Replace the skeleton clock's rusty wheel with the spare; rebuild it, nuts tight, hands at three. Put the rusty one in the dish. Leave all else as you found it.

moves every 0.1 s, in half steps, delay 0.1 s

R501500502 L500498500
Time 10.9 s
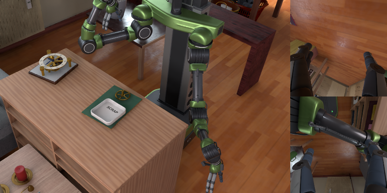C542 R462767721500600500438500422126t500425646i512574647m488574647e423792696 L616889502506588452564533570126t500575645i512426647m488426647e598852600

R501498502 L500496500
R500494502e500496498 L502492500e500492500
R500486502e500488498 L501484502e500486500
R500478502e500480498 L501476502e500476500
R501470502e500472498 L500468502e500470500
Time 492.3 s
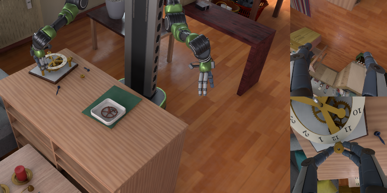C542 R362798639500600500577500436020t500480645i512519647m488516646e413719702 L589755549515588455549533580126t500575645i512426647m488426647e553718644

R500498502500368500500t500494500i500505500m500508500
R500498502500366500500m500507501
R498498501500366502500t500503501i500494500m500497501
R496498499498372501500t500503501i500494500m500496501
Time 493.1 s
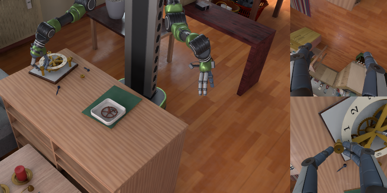C542 R362798639500600501572500569020t500480646i512518647m488517647e421733724 L589755550515588454549533580126t500575645i512426647m488426647e553718644

R497498503498570500500t500509496i500491497m500493497
R497498503500604500500t500506498i500493498m500496499
R499498504500622502500t500508497i500491497m500494498
R499498504500630502500t500509497
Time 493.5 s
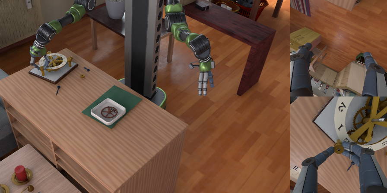C542 R362798639501600500594499534017t500482645i512517646m488515646e421732721 L589755550515588454549533580126t500575645i512426647m488426647e553718644

R499496504500634502500t500510497i500490497m500493498
R499496504500634502500i500491497
R499496504502634500500
R499496504502608500500t500505499i500495499m500496499
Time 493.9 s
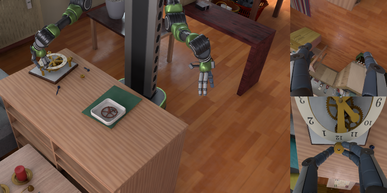C542 R362798639501600499593499463016t500482645i512516646m488515646e417725709 L589755550515588454549533580126t500575645i512426647m488426647e553718644

R499496504502564500500t500500499i500499500m500501500
R499496504500516500500t500499500i500501500m500502500
R501496504500482500500t500497500i500503500m500503500
R501498504500464500500t500497500i500504500m500504500
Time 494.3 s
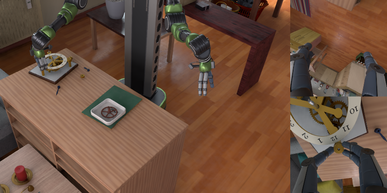C542 R362798639500600500567500426020t500480645i512518647m488516646e412718700 L589755549515588455549533580126t500575645i512426647m488426647e553718644

R499498504500458500500t500495500i500506499m500506500
R499500504500456500500t500497500
R498498501500456500500i500503500m500504500
R500500502500454500500
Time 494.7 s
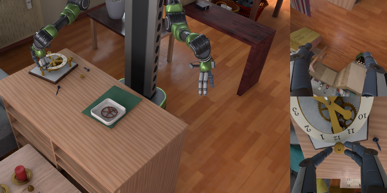C542 R362798640500600501584500445029t500476645i512523646m488522646e415722704 L589755550515588454549533580126t500575645i512426647m488426647e553718644

R500498502498456500500t500499500
R500500502498456500500
R500498502498456500500
R500498502500456500500
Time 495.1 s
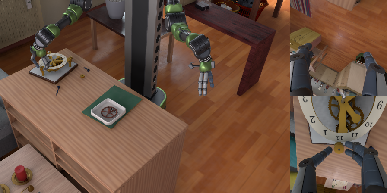C542 R362798639500600500595500467031t500475645i512524647m488523646e417726709 L589755550515588454549533580126t500575645i512426647m488426647e553718644

R500500502500456500500
R500500502500440500500
R500500502498410500500
R500498502498388500500t500504500i500495500m500495500
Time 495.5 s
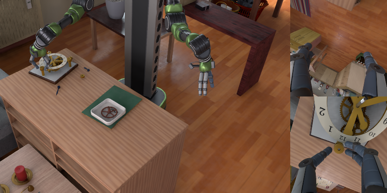C542 R362798639501600501600499504031t500475645i512524647m488523646e419729714 L589755550515588454549533580126t500575645i512426647m488426647e553718644

R500498502498380500500
R498498501498394501500t500504500i500495500
R498498501498432501500t500504500i500495500m500496500
Rt500504500m500497500
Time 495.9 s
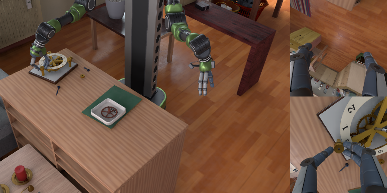C542 R362798639501600501579499561024t500479645i512519647m488519646e421733723 L589755550515588454549533580126t500575645i512426647m488426647e553718644

Rt500501499i500498499m500499499
Rt500505498i500494498m500496499
Rt500509496i500490496m500493497
Rt500510496m500492497
Rt500509497i500490497m500493498
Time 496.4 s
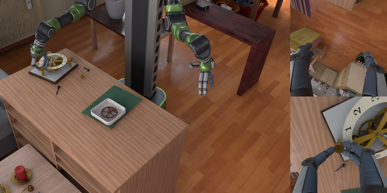C542 R362798639500600500570500571017t500482644i512518646m488516646e421733724 L589755550515588454549533580126t500575645i512426647m488426647e553718644

R497498503500512500500
R497498503500548500500
R499498504500586500500
R499498504500614500500t500511496i500490496m500491497
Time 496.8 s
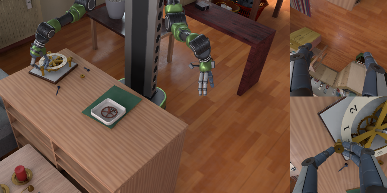C542 R362798639501600500577499564017t500482644i512517646m488516646e421733723 L589755550515588454549533580126t500575645i512426647m488426647e553718644

R499498506500624502500t500513495i500489496m500490496
R499498504500606502500t500515494m500489496
R500496502501578502500i500492497
R500496502502556500500t500513495m500487495
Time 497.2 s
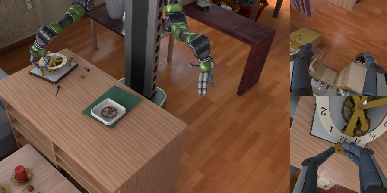C542 R362798639501600500600499501014t500483644i512514645m488516646e420730716 L589755550515588454549533580126t500575645i512426647m488426647e553718644

R500498502500478500500
hold
R500498502498468500500
hold
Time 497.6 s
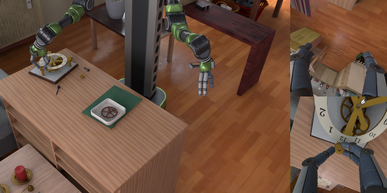C542 R362798639500600500600500499014t500483644i512514646m488516646e420729715 L589755550515588454549533580126t500575645i512426647m488426647e553718644

hold
R501498502500532500500
R501498502500562500500
R501498502500586500500t500511496i500493498m500488496
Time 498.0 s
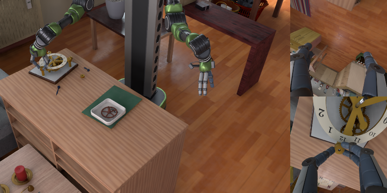C542 R362798640501600500599499489014t500483644i512514646m488516646e419729715 L589755550515588454549533580126t500575645i512426647m488426647e553718644

R501498502500592500500t500513495i500493498m500487495
R500498502500482500500
Rm500486494
hold
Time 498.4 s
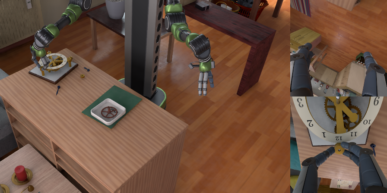C542 R362798640501600500595499468014t500483644i512514646m488516646e417725708 L589755549515588454549533580126t500575645i512426647m488426647e553718644

hold
hold
R500500502500518500500
R500498502500534500500t500510497i500494498m500490497
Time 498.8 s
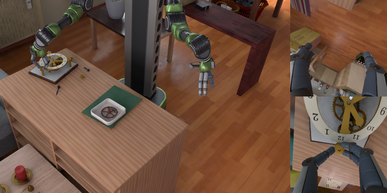C542 R362798640501600500597499477014t500483644i512514646m488515645e418727712 L589755550515588454549533580126t500575645i512426647m488426647e553718644

R500498502500532500500t500503499i500498499m500497499
Rt500499500i500501500m500501500
Rt500498500i500503500m500502500
Rt500497500i500504500m500502500
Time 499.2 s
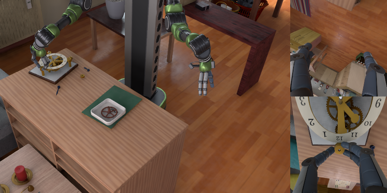C542 R362798640501600500592499462017t500482644i512515646m488518646e417725709 L589755550515588454549533580126t500575645i512426647m488426647e553718644

Rt500496500i500505501m500503500
hold
Rt500499500i500503500
Rt500501500
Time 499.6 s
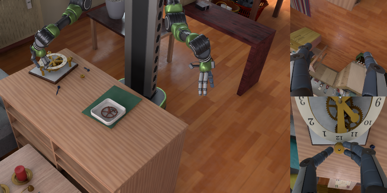C542 R362798639501600500592499462025t500478644i512520647m488521646e417725709 L589755550515588454549533580126t500575645i512426647m488426647e553718644

Rt500500501i500503500m500501500
Rt500498500i500503500m500502500
R499490504500494500500t500498500
R499478504500486500500t500498500i500502500m500502500
R501466504498478500500
R507460504498474500500i500499500
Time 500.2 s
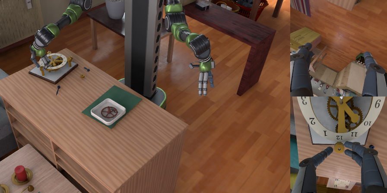C542 R362797640501600500593499463028t500477645i512523646m488522646e417726709 L589755550515588454549533580126t500575645i512426647m488426647e553718644

R523470505500476500500i500500501
R544484504500480500500
R572502507500484500500t500500501
R595512508500484500500
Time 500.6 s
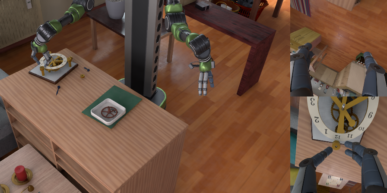C542 R366791640501600500598499479030t500476645i512523647m488523646e421729714 L589755550515588454549533580126t500575645i512426647m488426647e553718644

R611516509500484500500i500500499
R619518509500484500500
R619520509500484500500
R619522509500484500500
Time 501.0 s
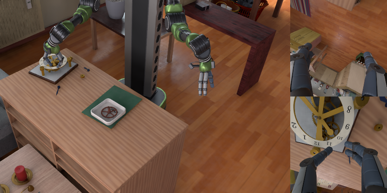C542 R384794641500600500599500489030t500476646i512523647m488523646e429734721 L589755550515588454549533580126t500575645i512426647m488426647e553718644

R617528509500484500500
R615534508500484498500
R607538508500484498500
R595536508499486498500
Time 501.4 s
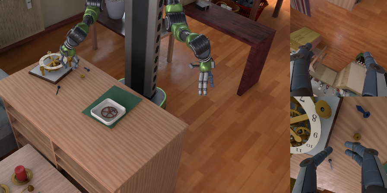C542 R403798642499600500600501497030t500476646i512523646m488523646e437737728 L589755550515588454549533580126t500575645i512426647m488426647e553718644

R570534508498490500500
R544530506500494500500
R520520503
hold
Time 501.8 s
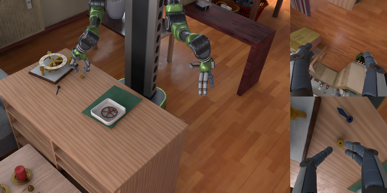C542 R419805643500600500600500505030t500476646i512523646m488523646e440738730 L589755550515588454549533580126t500575645i512426647m488426647e553718644

hold
hold
hold
R495508503
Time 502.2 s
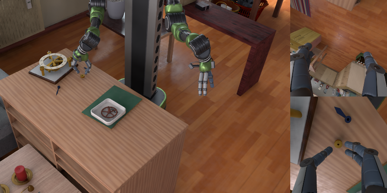C542 R421807643500600500600500506030t500476646i512523646m488523646e440737730 L589755550515588454549533580126t500575645i512426647m488426647e553718644

R493522504499500498500
R493532504
R497534503
R500526502
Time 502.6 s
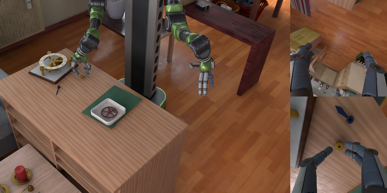C542 R420811643501600500600499506030t500476646i512523646m488523646e440737730 L589755550515588454549533580126t500575645i512426647m488426647e553718644

R500520502
hold
hold
hold
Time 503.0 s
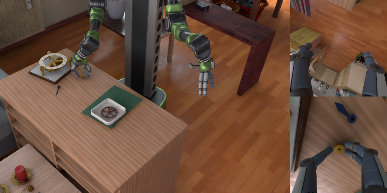C542 R420814643501600500600499506030t500476646i512523646m488523646e440737729 L589755550515588454549533580126t500575645i512426647m488426647e553718644

Rt500505499i500497500m500497500
Ri500496500m500496500
Rt500505500i500496500
Rt500504500i500496500m500496500
Rt500504500i500496500m500496500
Rt500502500i500496500m500496500
Rt500499500i500496500m500501500
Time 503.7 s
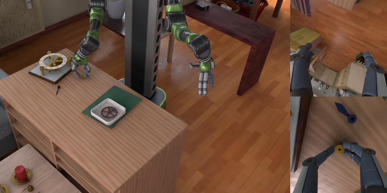C542 R420814643501600500600499506020t500482645i512519646m488519646e440737729 L589755550515588454549533580126t500575645i512426647m488426647e553718644

Rt500503499i500499499m500499499
Rt500507498i500497499m500496499
Rt500508497
Rt500506498
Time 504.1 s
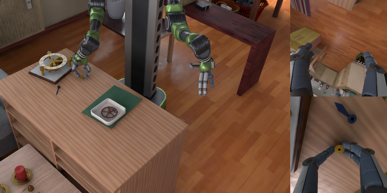C542 R420814643501600500600499506018t500482645i512517646m488518646e440737729 L589755550515588454549533580126t500575645i512426647m488426647e553718644

Ri500495498m500495498
Rm500494498
Rt500506498i500494498
hold
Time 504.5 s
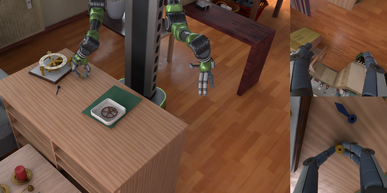C542 R420814643501600500600499506016t500484645i512517646m488518646e440737729 L589755550515588454549533580126t500575645i512426647m488426647e553718644

hold
R497480503m500494498
R492458508500498500500t500507498
R475434519500494500500i500494498
R457420533500488500500
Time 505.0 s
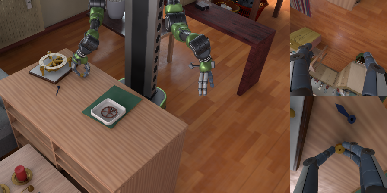C542 R419811644501600500600499506016t500484645i512517646m488518646e440737730 L589755550515588454549533580126t500575645i512426647m488426647e553718644

R438416545500484500500m500493498
R426420553500482500500t500508497i500493498
R419438559500480500500
R414460562500478500500
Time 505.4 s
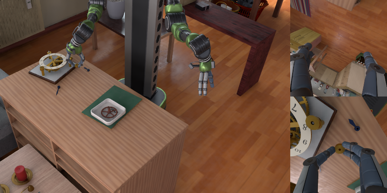C542 R410797650501600500599499515016t500484645i512517646m488518646e439739739 L589755550515588454549533580126t500575645i512426647m488426647e553718644

R408478567500476502500m500493498
R401488572500476502500
R398492575500474502500
R396494575500474500500
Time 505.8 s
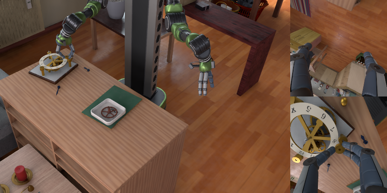C542 R394792661501600500596499529016t500484645i512517646m488518646e439741748 L589755550515588454549533580126t500575645i512426647m488426647e553718644

R396494575500474500500
R399494573500474502500
R406494569500476502500
R419496559500480502500
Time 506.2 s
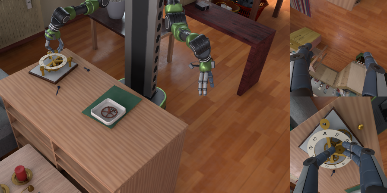C542 R375791674502600500590499544016t500484645i512517646m488518646e440741753 L589755550515588454549533580126t500575645i512426647m488426647e553718643

R441506542501486502500
R465518525501492502500
R487516513500496500500
R496510507500498500500
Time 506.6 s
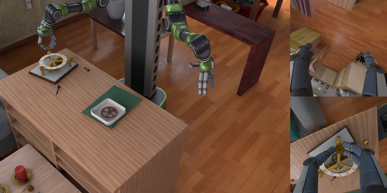C542 R364791682501600500585499553016t500484645i512517646m488518646e439741753 L589755550515588454549533580126t500575645i512426647m488426647e553718643

R499502504
hold
hold
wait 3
R501500502
